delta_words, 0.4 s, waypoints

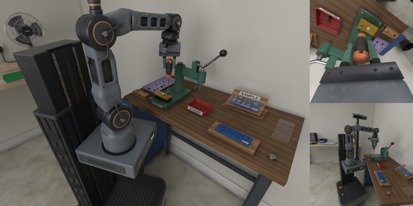R 66 270 781, 0 100 1, -99 0 10, 33. Base. Camera 1345, -1 53 85, 100 1 0

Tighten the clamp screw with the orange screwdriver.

R right 1 up 1 away 2 ccw 53 close 33 B500500500
